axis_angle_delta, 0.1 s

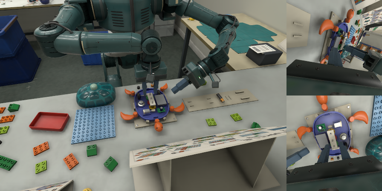R 443 -9 887, -1 0 -100, -10 -100 0, 32. L 449 100 868, 3 -81 -58, 2 -58 81, 0. Base. Camera 874 -155 1316, -68 19 -71, 28 96 -2

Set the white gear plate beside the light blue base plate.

right position: 0.8 0.1 -1.6; rotation: 0.19 -0.98 0.01 0.3
base: 0.0 0.0 0.0
